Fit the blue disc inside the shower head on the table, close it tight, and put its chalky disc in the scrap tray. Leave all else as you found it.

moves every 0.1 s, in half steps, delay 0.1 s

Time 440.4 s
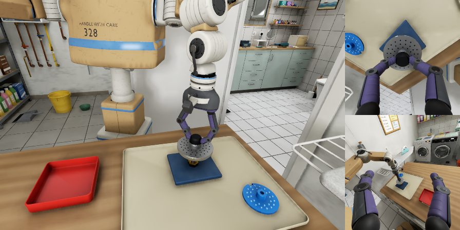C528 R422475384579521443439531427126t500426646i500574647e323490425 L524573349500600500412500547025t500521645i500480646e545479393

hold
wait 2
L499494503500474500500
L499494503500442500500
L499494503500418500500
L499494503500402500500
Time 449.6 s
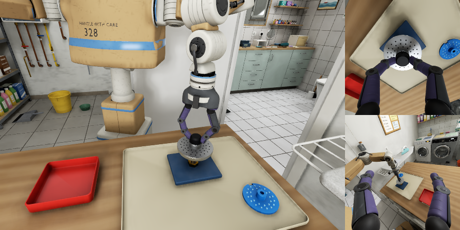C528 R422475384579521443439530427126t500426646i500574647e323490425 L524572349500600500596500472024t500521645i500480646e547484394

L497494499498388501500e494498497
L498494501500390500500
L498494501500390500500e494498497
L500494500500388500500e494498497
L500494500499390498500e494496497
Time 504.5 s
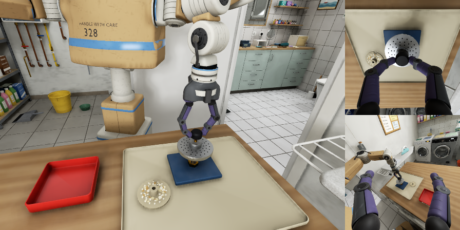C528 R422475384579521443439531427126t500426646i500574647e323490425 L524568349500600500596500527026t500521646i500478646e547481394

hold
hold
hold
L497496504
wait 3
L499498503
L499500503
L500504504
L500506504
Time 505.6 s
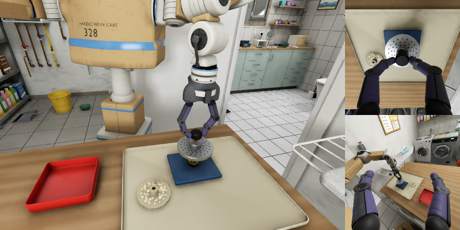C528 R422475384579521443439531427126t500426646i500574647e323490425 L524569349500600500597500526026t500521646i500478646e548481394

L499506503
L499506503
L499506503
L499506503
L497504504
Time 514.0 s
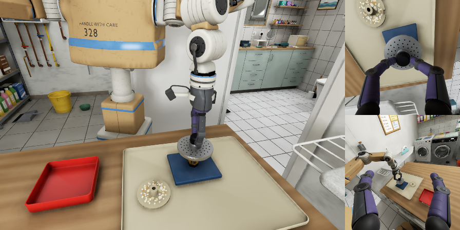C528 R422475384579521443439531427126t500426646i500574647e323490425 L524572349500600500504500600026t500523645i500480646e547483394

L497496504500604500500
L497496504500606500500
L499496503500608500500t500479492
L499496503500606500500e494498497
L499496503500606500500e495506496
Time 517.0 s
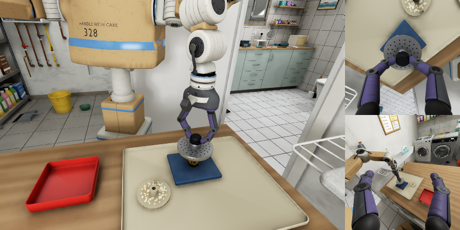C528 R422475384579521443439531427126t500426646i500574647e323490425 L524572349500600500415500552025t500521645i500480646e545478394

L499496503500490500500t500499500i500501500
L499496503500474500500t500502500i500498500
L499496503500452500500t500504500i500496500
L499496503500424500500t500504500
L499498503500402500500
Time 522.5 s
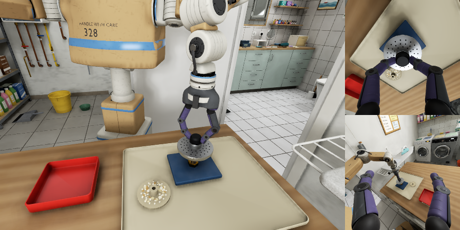C528 R422475384579521443439531427126t500426646i500574647e323490425 L524573349500600500577500436025t500521645i500480646e546480394

L499494503499604498500
L499494503500606500500
L499494503500608500500e494498497
L499494503500608500500
L499494503498608501500e496502497
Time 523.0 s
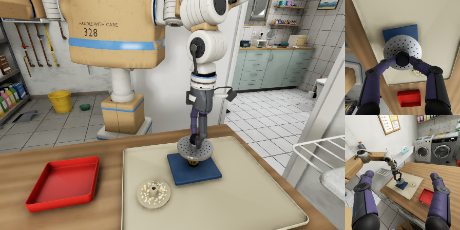C528 R422475384579521443439531427126t500426646i500574647e323490425 L524573349500600500490500400025t500521645i500480646e546480394

L499494503497604499500
L499494503499604498500e496502497
L499494503500606500500
L499494503500608500500e496502497
L499494503500608500500
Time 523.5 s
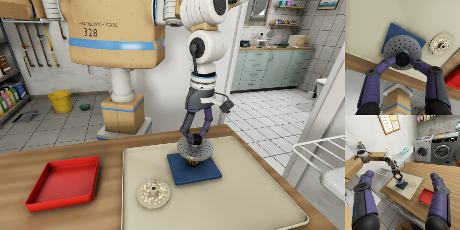C528 R422475384579521443439531427126t500426646i500574647e323490425 L524573349500600500418500443025t500521645i500480646e546480394

L499494503500606500500e499506498
L499494503500606500500
L499494503500606500500
L499494503498598501500
L499494503498562501500
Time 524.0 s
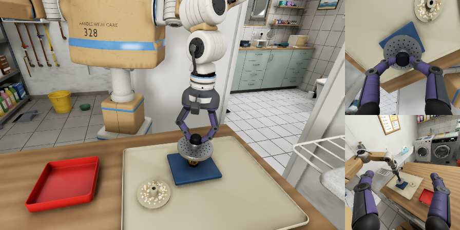C528 R422475384579521443439531427126t500426646i500574647e323490425 L524573349500600500406500535024t500521645i500480646e546479394

L499494503500526500500t500482493i500526489
Lt500480492i500528487
Lt500486495i500521492
Lt500491497i500513496
hold
L499494503
L499492503
hold
Lt500489496i500515494
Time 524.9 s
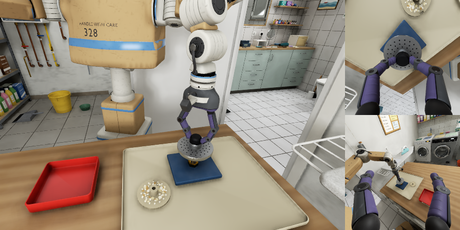C528 R422475384579521443439531427126t500426646i500574647e323490425 L524572349500600500415500552026t500522646i500480646e545478394

Lt500487495i500518493
Lt500484494i500522491
L499494503500498500500t500492498i500511497
L499494503500494500500t500501500i500499500
L499494503500482500500t500502500i500497500
L499494503500464500500t500504500i500496500
L500494504500438500500t500504500i500496500
L500496504500414500500
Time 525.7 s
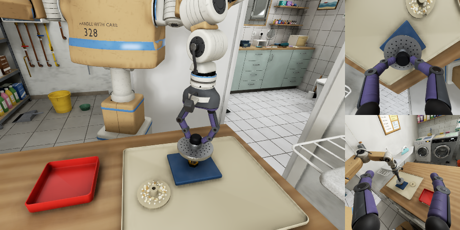C528 R422475384579521443439530427126t500426646i500574647e323490425 L524572349500600500408500540031t500525646i500477646e546479394

L498498505500398500500t500501500i500497500
L497498504500396500500
L499498503500392500500
L499498503500390500500
L500498504500390500500e499506498
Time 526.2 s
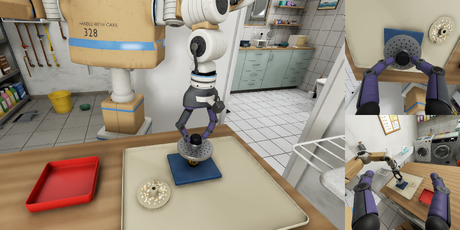C528 R422475384579521443439531427126t500426646i500574647e323490425 L524572349500600500411500454037t500527646i500473647e547483394

L498496505500392500500
L497496504500394500500e496500497
L499498503500394500500
L499496503500392500500e494496497
L499496503500392500500
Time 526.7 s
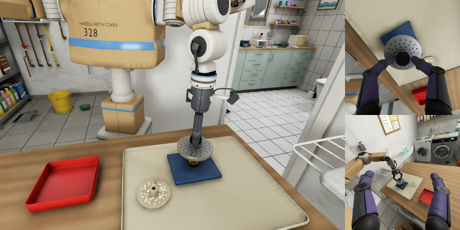C528 R422475384579521443439531427126t500426646i500574647e323490425 L524572349500600500500500400037t500527646i500473647e548484394

L496496502500394500500e490500494
L497498504500392500500
L499496503500392500500e494498497
L499496503500394500500
L498496501500394500500e490498494
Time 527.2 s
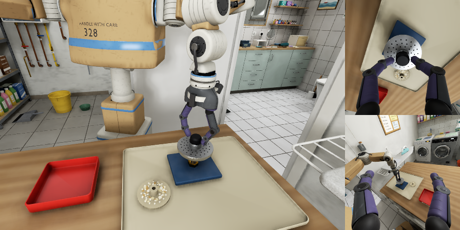C528 R422475384579521443439531427126t500426646i500574647e323490425 L524572349500600500577500437037t500527646i500473647e548484394

L499498503500392500500e494496497
L499496503500392500500
L499496503500392500500e496500497
L499496503500390500500
L499496503500394500500e493504495
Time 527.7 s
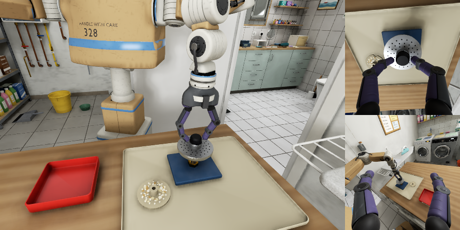C528 R422475384579521443439531427126t500426646i500574647e323490425 L524572349500600500592500538038t500527646i500473647e548484394

L499498503500392500500e496500497
L499496503498392501500
L499496503500392500500e494498497
L500498504500392500500
L499496503500390500500
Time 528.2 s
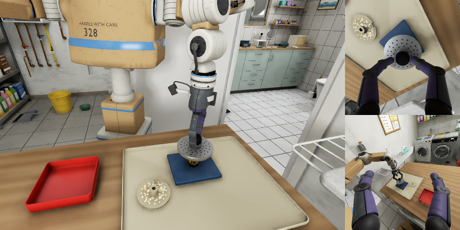C528 R422475384579521443439531427126t500426646i500574647e323490425 L524572349500600500519500598038t500527646i500473647e548484394

L499498503500394500500e499502498
L499498503500416500500
L499496503500460500500
hold
hold
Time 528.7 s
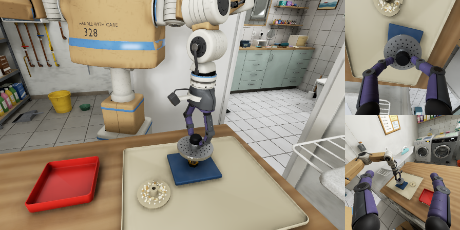C528 R422475384579521443439531427126t500426646i500574647e323490425 L524572349500600500454500589038t500527646i500473647e548485394

hold
hold
hold
L497498504
L497500504
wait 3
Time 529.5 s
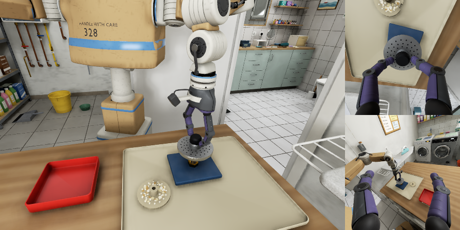C528 R422475384579521443439531427126t500426646i500574647e323490425 L524572349500600500453500588038t500527646i500473647e548485394

Lt500495500i500505500
hold
Lt500495500i500505500
L499496503t500499500i500505500
Li500505500
Lt500493498i500508498
Lt500481493i500524490
Lt500470486i500538479
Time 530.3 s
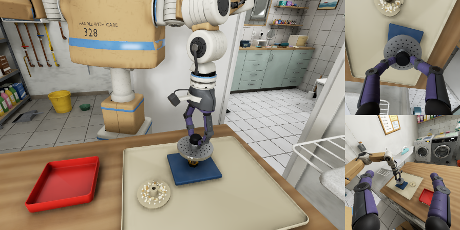C528 R422475384579521443439531427126t500426646i500574647e323490425 L524572349500600500453500588027t500523646i500479647e548485394

L499496503498514501500t500468484i500541475
L499496503498540501500i500542475e495490498
L499494503500568500500
L499494503499590498500
L498494501499602498500
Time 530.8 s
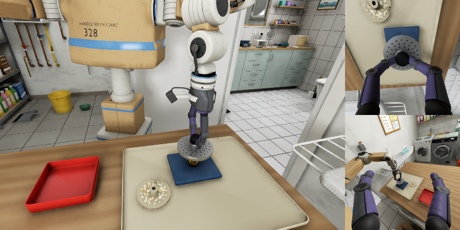C528 R422475384579521443439531427126t500426646i500574647e323490425 L524573349500600500487500599024t500521646i500480646e548483394

L498494501500606500500e489482497
L499494503500604500500
L498494501500604500500
L498494501500606500500e494498497
L499494503500608500500
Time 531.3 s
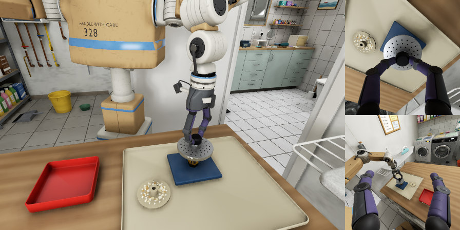C528 R422475384579521443439531427126t500426646i500574647e323490425 L524573349500600500574500568024t500521646i500480646e546480394

L499494503499606498500e496502497
L496496502499604498500
L497494504500606500500e495506496
L497494504500606500500
L497496504500606500500
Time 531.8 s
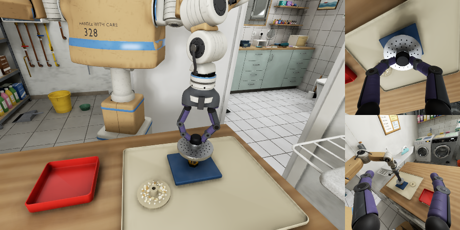C528 R422475384579521443439531427126t500426646i500574647e323490425 L524573349500600500598500478024t500521646i500480646e546480394

L497494504499606498500e494498497
L497494504499604498500e495508496
L499496503500604500500
L499496503500604500500
L497494504500606500500e496502497
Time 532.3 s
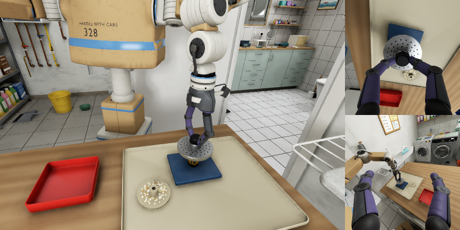C528 R422475384579521443439531427126t500426646i500574647e323490425 L524573349500600500538500407024t500520645i500480646e546480394

L497494504499604498500
L499496503500600500500
L499494503500590500500e494498497
L499494503498580501500
L499496503498570501500e499506498
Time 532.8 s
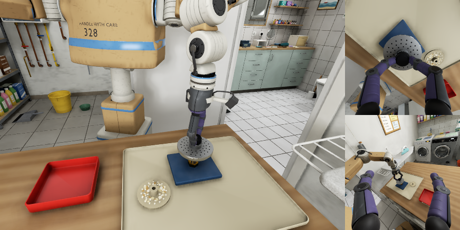C528 R422475384579521443439531427126t500426646i500574647e323490425 L524573349500600500452500412024t500520645i500480646e546480394

L499496503499562498500
L499494503499556498500
L499494503500554500500e499504498
L499494503500554500500
L499494503500554500500
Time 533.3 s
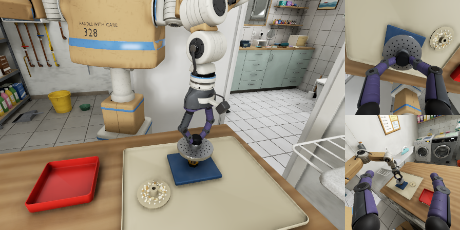C528 R422475384579521443439531427126t500426646i500574647e323490425 L524573349500600500413500450024t500521645i500480646e546480394

L499494503500556500500
L499494503500556500500
L499494503498546501500e499506498
L499494503498532501500
L499496503500488500500e490498494
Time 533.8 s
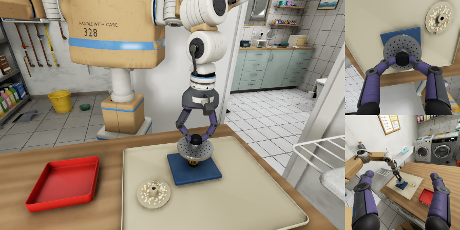C528 R422475384579521443439531427126t500426646i500574647e323490425 L524573349500600499400500495024t500521646i500480646e547480394

hold
hold
L499496503500500500500
hold
L499496503500506500500
L499496503500522500500e499508498
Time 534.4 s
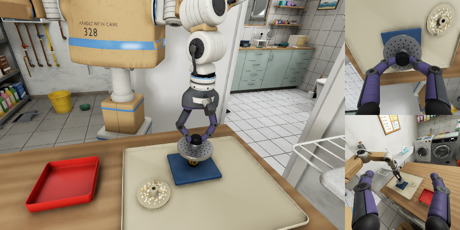C528 R422475384579521443439531427126t500426646i500574647e323490425 L524573349500600500401500485024t500520645i500480646e546479393

L499496503500534500500
L499496503500534500500
L499496503500524500500
L499496503498514501500
hold
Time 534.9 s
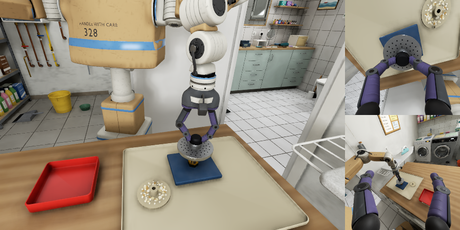C528 R422475384579521443439531427126t500426646i500574647e323490425 L524573349500600500400500508024t500521646i500480646e546480394

hold
L499494503500502500500t500475489i500535482
Lt500490497i500515495
L499492503t500501500i500499500
L499490503t500503500i500497500
L499482503t500504500i500496500
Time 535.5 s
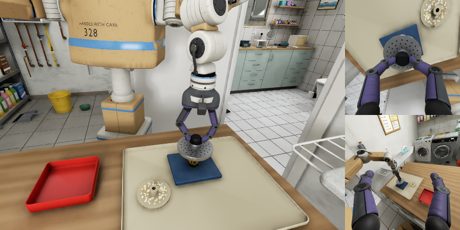C528 R422475384579521443439531427126t500426646i500574647e323490425 L524572349500600500400500509028t500523646i500478647e546479394

L496472502t500510500i500490500
L486462496496500500500i500490500
L473456483487500500500t500506500i500493500
L449472464479500502500
L427494444472500503500
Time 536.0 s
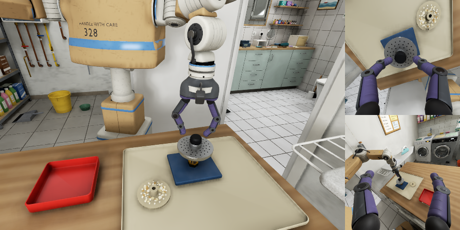C528 R422475384579521443439531427126t500426646i500574647e323490425 L520565346499600493400500510048t500533646i500468647e545476394

L416518436470500503500
L419532437468500503500
L428552445466500504500
L443568458466500504500
L461576473470500503500
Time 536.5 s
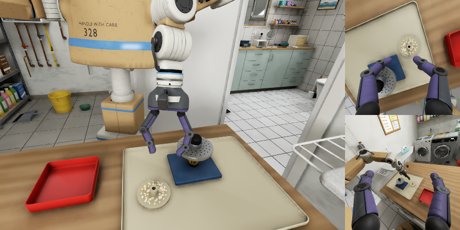C528 R422475384579521443439531427126t500426646i500574647e323490425 L500573329497594467400500510048t500532646i500468647e536484388

L477572487474500502500
L491552496481500503500
L499532503488500502500
L502514504
hold
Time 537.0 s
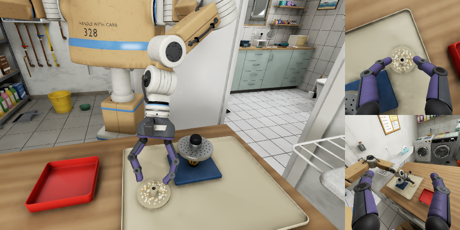C528 R422475384579521443439531427126t500426646i500574647e323490425 L496587326495588452400500510048t500532646i500468647e535493387

hold
hold
L501506502t500495500i500505500
L501516502
L501526502t500495500i500505500
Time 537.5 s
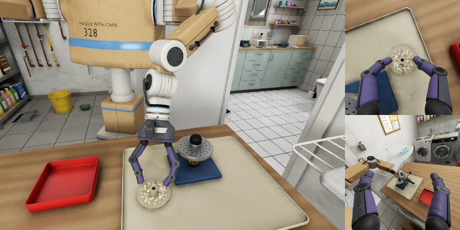C528 R422475384579521443439531427126t500426646i500574647e323490425 L496590326495587451400500510042t500529646i500471647e535495387

L501530502t500495500i500505500
L502524504t500495500i500505500
L502514504t500495500i500505500
L501506502t500495500i500505500
L499500503t500495500i500505500
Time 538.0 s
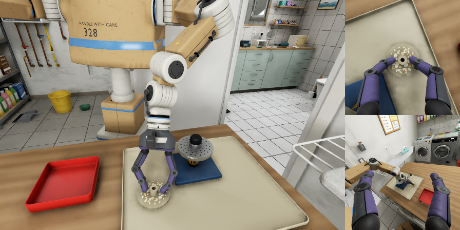C528 R422475384579521443439531427126t500426646i500574647e323490425 L496596326495587451400500510028t500522646i500478647e534499387

Lt500495500i500505500
Lt500495500i500505500
L501496502t500495500i500505500
Lt500499500i500501500
Lt500495498i500508497
Lt500490495i500516493
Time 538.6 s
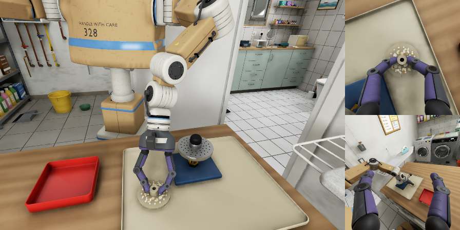C528 R422475384579521443439531427126t500426646i500574647e323490425 L496596326495587451400500510019t500517647i500482647e534499387

Lt500486493i500521490
Li500520491
Lt500486495i500520492
L499486503
L497474504500502500500t500487495
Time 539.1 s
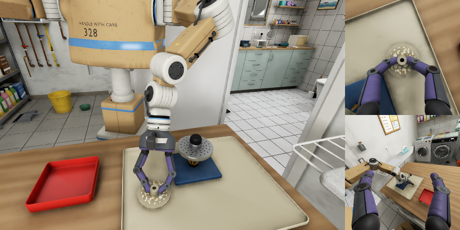C528 R422475384579521443439531427126t500426646i500574647e323490425 L496595326495587451400500510016t500515646i500483646e534498387

L486458503500506500500
L469448505500510500500
L439452510500516500500
L414462512500520500500
L397476511500520500500
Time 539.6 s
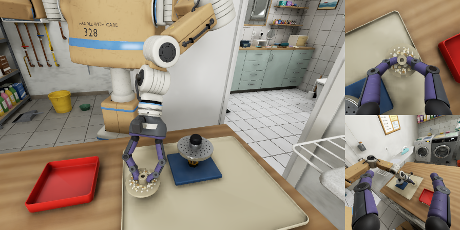C528 R422475384579521443439530427126t500426646i500574647e323490425 L487585327490587452402500519016t500515646i500483646e533493386

L393486512500520500500
L394494513500520500500e424500484
L394496513500520500500
L392496514500522500500
L398498513500520500500
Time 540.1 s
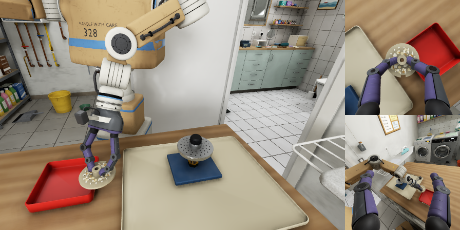C528 R422475384579521443439531427126t500426646i500574647e323490425 L458583329482587455407500537016t500515646i500483646e515492382

L411502511500518500500
L429506511498514501500
L455510508499510503500
L478510505499506503500
L493508504500504500500
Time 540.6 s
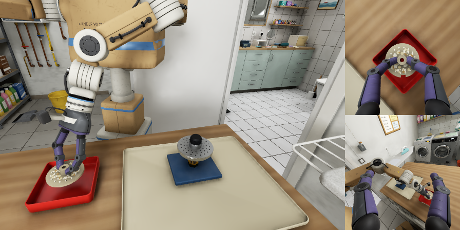C528 R422475384579521443439531427126t500426646i500574647e323490425 L439585332476587458413500549016t500515646i500483646e499495383

hold
hold
hold
L503496501
L503498501
L503506501
